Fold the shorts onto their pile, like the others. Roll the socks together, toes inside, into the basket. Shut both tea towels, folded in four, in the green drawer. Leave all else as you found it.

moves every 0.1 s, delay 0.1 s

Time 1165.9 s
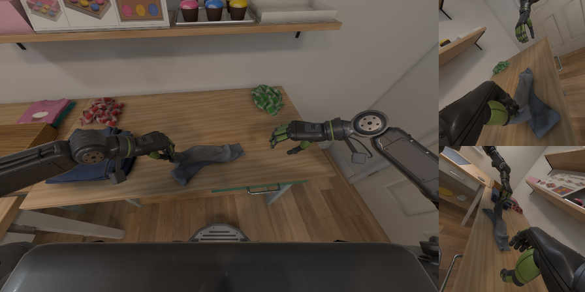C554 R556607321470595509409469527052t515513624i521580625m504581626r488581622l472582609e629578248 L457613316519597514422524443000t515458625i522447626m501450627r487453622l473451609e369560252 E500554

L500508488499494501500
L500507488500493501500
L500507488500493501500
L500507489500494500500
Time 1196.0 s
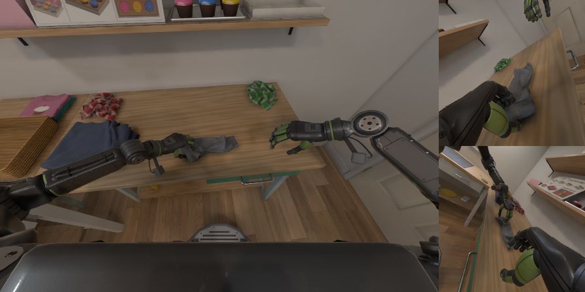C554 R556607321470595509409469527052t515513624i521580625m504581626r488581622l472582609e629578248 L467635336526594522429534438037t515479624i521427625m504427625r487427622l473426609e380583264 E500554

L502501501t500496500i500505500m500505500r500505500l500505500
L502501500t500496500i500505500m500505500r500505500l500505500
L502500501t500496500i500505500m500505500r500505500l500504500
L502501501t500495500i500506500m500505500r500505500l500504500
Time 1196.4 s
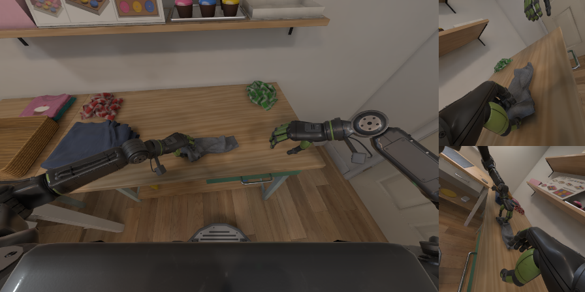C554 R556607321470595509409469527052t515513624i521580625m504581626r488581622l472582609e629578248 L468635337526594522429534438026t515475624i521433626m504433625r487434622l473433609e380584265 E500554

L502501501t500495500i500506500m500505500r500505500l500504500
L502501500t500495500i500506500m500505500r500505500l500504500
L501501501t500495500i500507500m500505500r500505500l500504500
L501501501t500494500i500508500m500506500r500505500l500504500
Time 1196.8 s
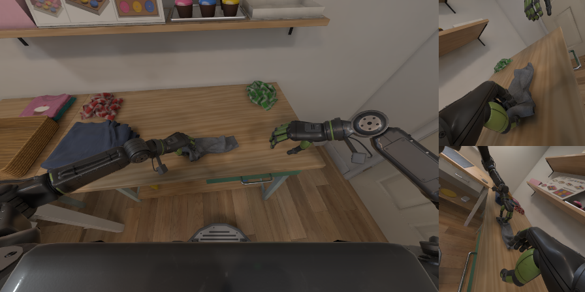C554 R556607321470595509409469527052t515513624i521580625m504581626r488581622l472582609e629578248 L469635338526594522429534438016t515470625i521439626m504438626r487440622l473439609e381585266 E500554

L502502500t500494500i500509499m500506500r500506500l500504500
L502502500t500493499i500510498m500506499r500506500l500504500
L501502501t500492499i500507498m500507499r500506500l500504500
L501502500t500496499i499504499m500507499r500506500l500504500
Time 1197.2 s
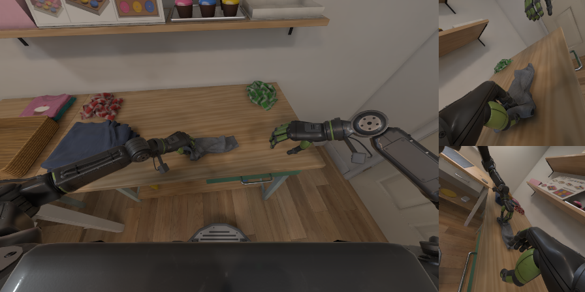C554 R556607321470595509409469527052t515513624i521580625m504581626r488581622l472582609e629578249 L470635338526594522429534438008t515467625i522445627m504444626r487447622l473444609e382585267 E500554

Li499503499m500507499l500504500
L500502499t501487496i499508497m500503498l500505500
Lt502473491i499514495m501506496
L499502499t504463483i498520491m501509494
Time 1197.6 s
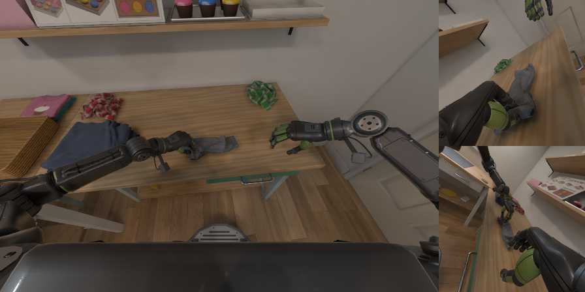C554 R556607321470595509409469527052t515513624i521580625m504581626r488581622l472582609e629578249 L470635339526594522429534438006t515468626i521447626m503447626r487452622l472449609e382586267 E500554

L499501499t505461482i498522490m501510495
hold
hold
L500499499
L501496500497501505500
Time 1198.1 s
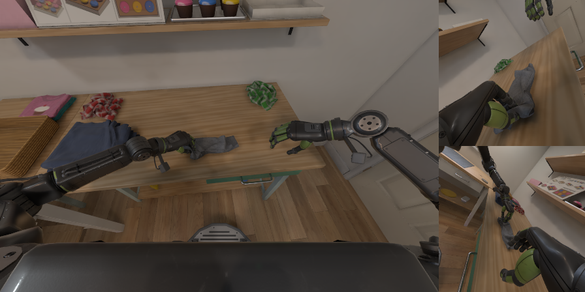C554 R556607321470595509409469527052t515513624i521580625m504581626r488581622l472582609e629578249 L470635339526594522429534438003t515465625i521446627m504447626r487451623l473451609e382586267 E500554

L503494502493503509500r501502499
L504492503491504511500
L504490502491503511500
L504489501492503511500
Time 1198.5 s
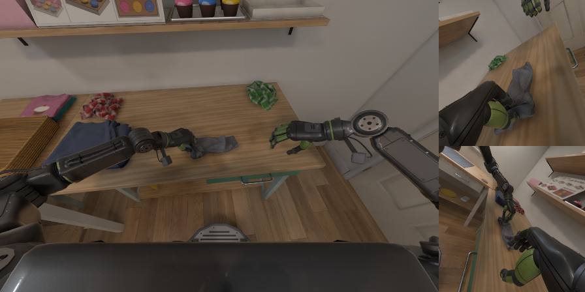C554 R556607321470595509409469527052t515513624i521580625m504581626r488581622l472582609e629578248 L471633339516598513424521438003t515465625i521446627m504447626r487451623l473451609e385583273 E500554

L504490501492504511500m501510495
L505492502492504511500
L506494503493505511500
L507496504493505511500
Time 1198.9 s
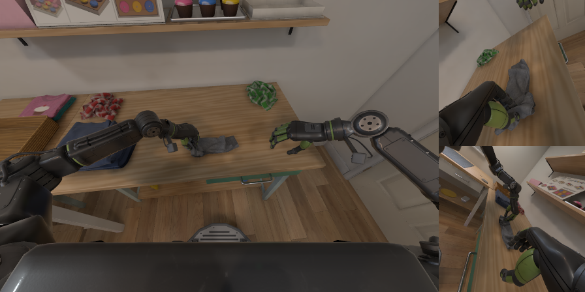C554 R556607321470595509409469527052t515513624i521580625m504581626r488581622l472582609e629578248 L472630340500600501419500441003t515464625i520446626m504447626r487451623l473451609e390580283 E500554

L507497504493505511500
L506496503493505510500
L506496502493505510500
L506496503494505511500
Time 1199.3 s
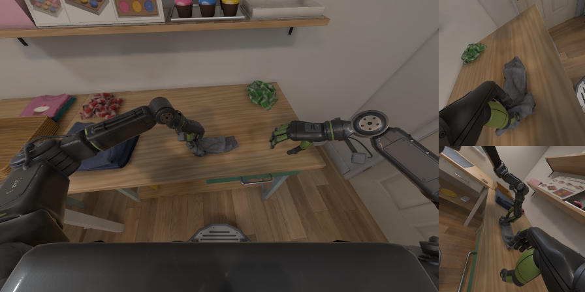C554 R556607321470595509409469527052t515513624i521580625m504581626r488581622l472582609e629578248 L475628341482598489416479450002t516464625i520446626m504447626r487451623l473451609e401577295 E500554

L506497503494505511500
L507499503494505511500
L507502503495505511500
L507504503496505511500
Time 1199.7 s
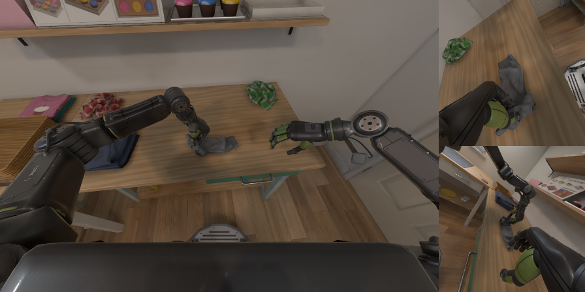C554 R556607321470595509409469527052t515513624i521580625m504581626r488581622l472582609e629578248 L477627343467593483417463458002t516464625i520446626m504447626r487451623l473451609e409575301 E500554

L506504503496505510500
L506505503496505510500
L506504503496505510500
L507504502496505511500
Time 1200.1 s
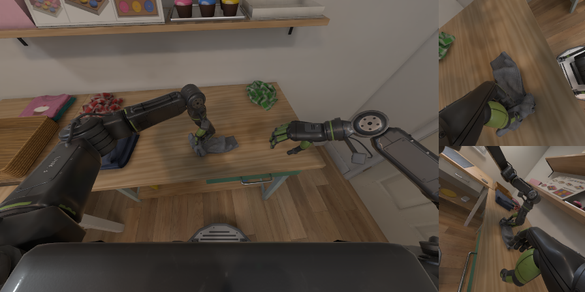C554 R556607321470595509409469527052t515513624i521580625m504581626r488581622l472582609e628578248 L479630344451585480422447467002t516464625i520446626m504447626r487452623l473451609e421573306 E500554

L506504502496504510500
L504502501498503506500
hold
L499499499500500500500
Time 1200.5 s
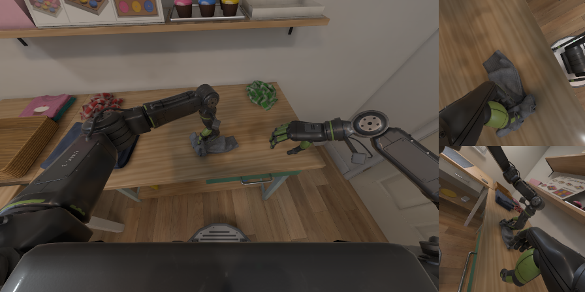C554 R556607321470595509409469527052t515513624i521580625m504581626r488581622l472582609e628578248 L481631345439576479428436475002t516464625i520446626m504447625r487452622l473451609e431572309 E500554

L498499499
hold
hold
hold
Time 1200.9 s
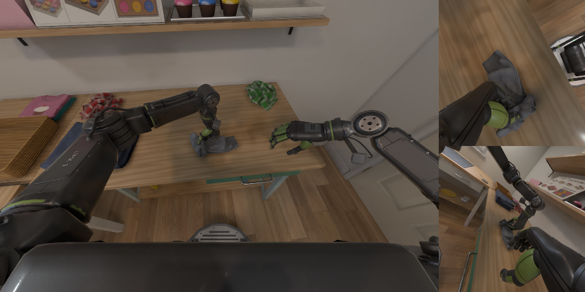C554 R556607321470595509409469527052t515513624i521580625m504581626r488581622l472582609e628578248 L482631345439576479428435475002t516464625i520446626m504447625r487452622l473451609e431572310 E500554

hold
L499500499
hold
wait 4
L501499499500501500500
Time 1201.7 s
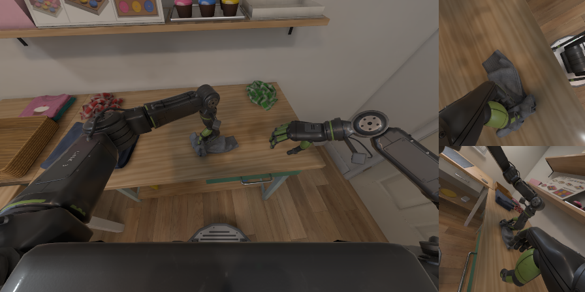C554 R556607321470595509409469527052t515513624i521580625m504581626r488581622l472582609e628578248 L482631345439576479428436475002t516464625i520446626m504447625r487452622l473451609e431572309 E500554

L504498500500503501500
L505497500499503502500
L505497500499503501500
L505497500500503501500
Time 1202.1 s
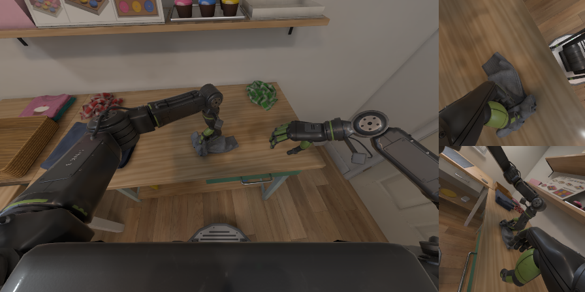C554 R556607321470595509409469527052t515513624i521580625m504581626r488581622l472582609e628578248 L483631346437575480428434478002t516464625i520446626m504447625r487452622l473451609e434571310 E500554

L504498500500503501500
L504499500500503501500
L504501500500503502500
L504501500500503502500
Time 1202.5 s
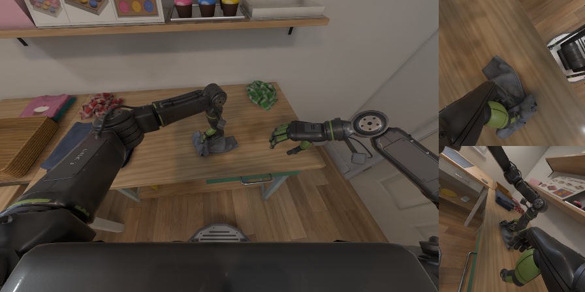C554 R556607321470595509409469527052t515513624i521580625m504581626r488581622l472582609e628578248 L486631346435574483428433481002t516464625i520446626m504447625r487452622l473451609e437571311 E500554

L504501500499504501500
L504501500499504501500
L504502500500503501500
hold
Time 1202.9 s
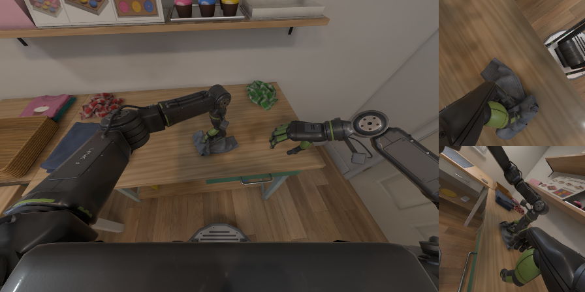C554 R556607321470595509409469527052t515513624i521580625m504581626r488581622l472582609e628578248 L488632347432572486429431486002t516464625i520446626m504447625r487452622l473451609e441571311 E500554

hold
L499499499500500500500
hold
Lt503464482
L500498499501500495500t501475489i500513494m500502497r499495500l498494501
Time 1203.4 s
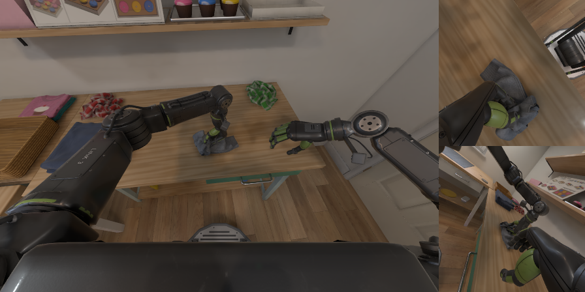C554 R556607321470595509409469527052t515513624i521580625m504581626r488581622l472582609e628578248 L488632347432572487429431486002t516464625i520446626m504447625r487452622l473451609e442571311 E500554

L500498499502500491500t499499497i501493500m500489499r499485501l498484502
L500498499503500489500t498515499i500483499m500481500r499478500l499478501
L500499499502500488500t498519500i499483499m500484500r500484500e481502497
L500499499502500488500t499517501i499486499m500489501r501492498l500489499
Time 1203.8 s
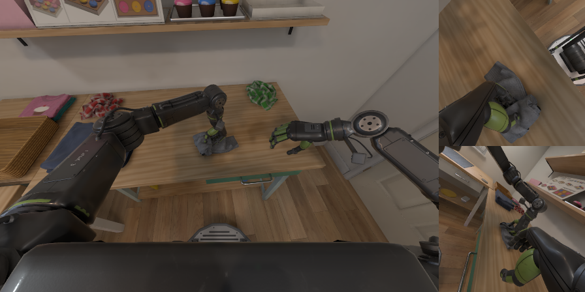C554 R556607321470595509409469527052t515513624i521580625m504581626r488581622l472582609e628578248 L489632347444582489419443484028t515474624i521432626m504430625r486432623l471430610e434572310 E500554

L501498499502500488500t500506500i500494499m500496500r501494499l501494499
L501499499503500488500i500499500
L500499499503500488500
L500499499502500489500t500499500
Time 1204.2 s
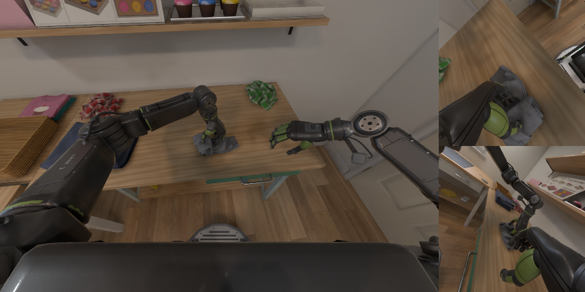C554 R556607321470595509409469527052t515513624i521580625m504581626r488581622l472582609e628578248 L490632347459591492411459482039t515481624i521426625m504426625r487426622l472424610e426575307 E500554

L500499499502500489500
L501499499502500488500
L501499499502500488500
L500500499502500488500
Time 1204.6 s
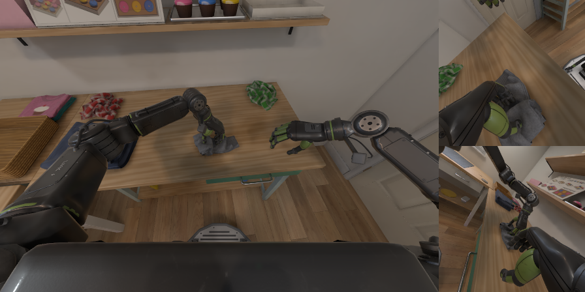C554 R556607321470595509409469527052t515513624i521580625m504581626r488581622l472582609e628578248 L492632348474596495405473481038t515480624i521427625m504426625r487426622l472424609e421578305 E500554

L500500499502500489500
L500499499502500493500
hold
hold
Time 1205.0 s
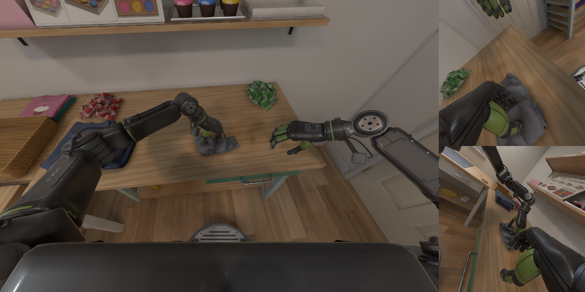C554 R556607321470595509409469527052t515513624i521580625m504581626r488581622l472582609e629578248 L493632348486599497403486481039t515480624i521427625m504426625r487426622l472424609e416581301 E500554

hold
L499499499
Lt500501500i500498500m500499500r500499500l500498500
L498496499500499498500t501511500i500490500m500490500r500490500l501492500
L498491499501499496500t501513500
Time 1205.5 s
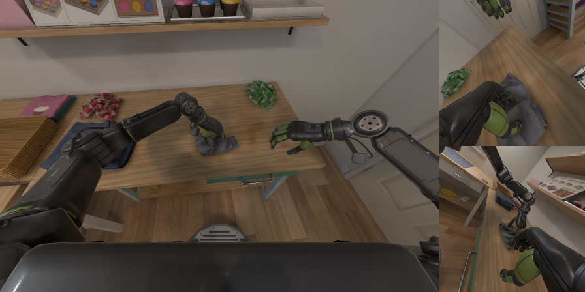C554 R556607321470595509409469527052t515513624i521580625m504581626r488581622l472582609e628578248 L493632348486599497403486481041t515481624i521425625m504425625r487425622l472423610e415581301 E500554

L498487498501499494500t500509500l500494500
L498487498501499494500t500502500l500497500
L498487499501498494500t500499500
L498487499501498493500t500498500
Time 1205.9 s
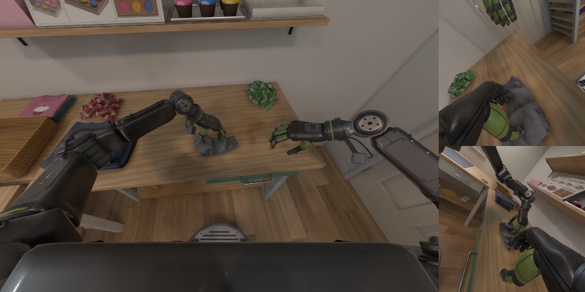C554 R556607321470595509409469527052t515513624i521580625m504581626r488581622l472582609e629578248 L492628348493600498402493479060t515492624i521417625m504417625r487416622l473415610e413581300 E500554

L495489497502497492500
L489492495503496491500
L485494494503495491500
L484495493503494490500
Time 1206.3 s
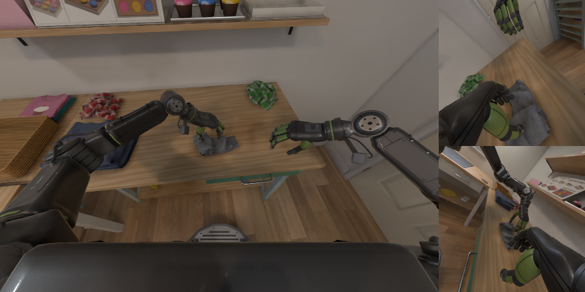C554 R556607321470595509409469527052t515513624i521580625m504581626r488581622l472582609e628578248 L491624347505600502403505475058t515490624i521417625m504416625r487416622l473414610e406583295 E500554

L485495494503494490500
L485495494503495490500e479502480
L485495494504495490500
L485495494504494490500
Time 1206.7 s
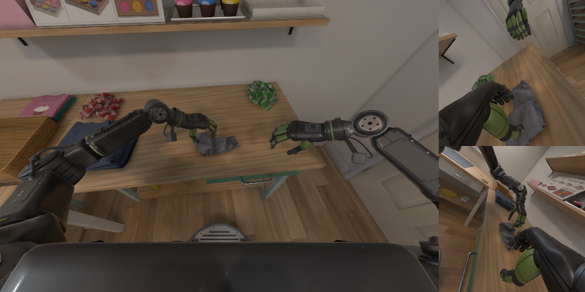C554 R556607321470595509409469527052t515513624i521580625m504581626r488581622l472582609e629578248 L485622345519598507408520467058t515490624i521417625m504416625r487416622l473414610e397585287 E500554

L489496495502496493500
hold
L499499499500500499500
hold
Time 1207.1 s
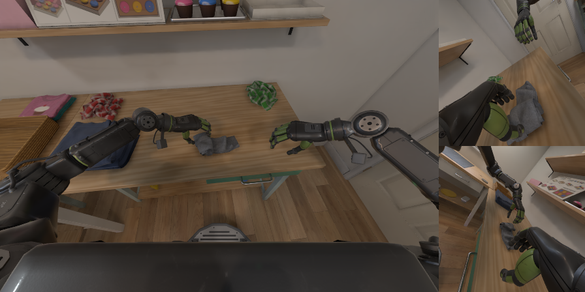C554 R556607321470595509409469527052t515513624i521580625m504581626r488581622l472582609e629578248 L481620344528595512412531463058t515490624i521417625m504416625r487416622l473414610e391586280 E500554

Lt500498500i500501500m500501500r500501500
L498501499500500499500t500495500i500502500r500503500l500503500
L496505500501502497500t500486499i500507500m500504500
L495508500502503496500t500494500i500503500m500502500
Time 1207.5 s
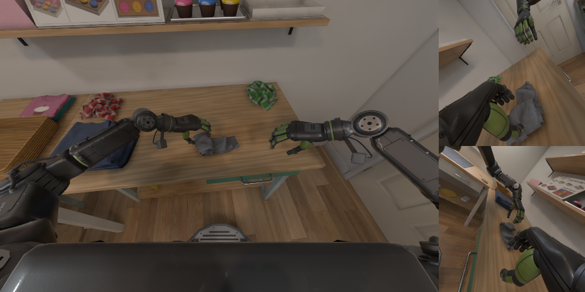C554 R556608321470595509409469527052t515513624i521580625m504581626r488581622l472582609e629578248 L481621344529595512413531463055t515488624i521418625m504417625r487417622l473415610e391586280 E500554

L494509500502503496500t500503500i500499500m500502500
L494509501502503496500i500498500
L495509501502503495500
L496509501
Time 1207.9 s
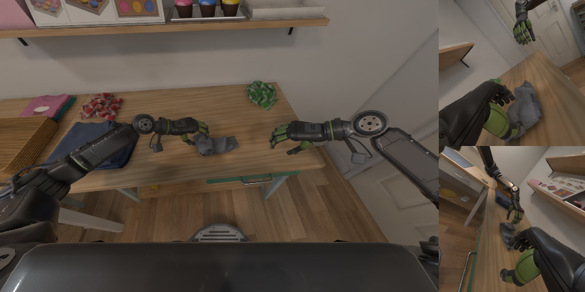C554 R556607321470595509409469527052t515513624i521580625m504581626r488581622l472582609e629578248 L479625344536592513413538468051t515486624i521420625m504420625r487419622l473417610e391590276 E500554

L498509500
L500510499
L501510499
L500511499
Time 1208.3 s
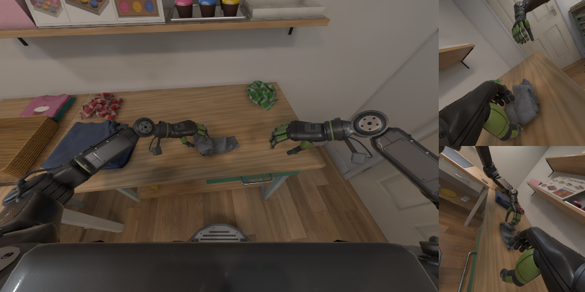C554 R556607321470595509409469527052t515513624i521580625m504581626r488581622l472582609e629578248 L478629345538591513414540469052t515486624i521420625m504420625r487419622l473417610e392592275 E500554

L500511499
L500507499
L500502500
hold
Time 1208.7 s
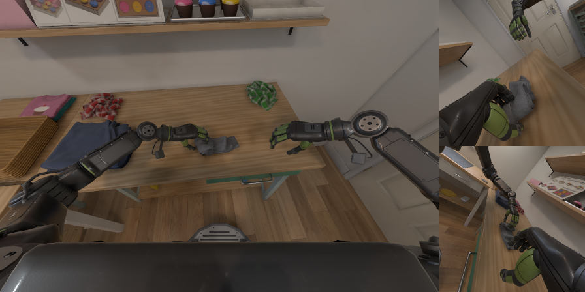C554 R556607321470595509409469527052t515513624i521580625m504581626r488581622l472582609e629578248 L479634345538592513414540469052t515486624i521420625m504420625r487419622l473417610e393594275 E500554

L500499499
hold
hold
L499500499
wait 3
Lt500497500i500502500m500502500r500502500
L500500499t500495500i500505500m500505500r500505500l500503500
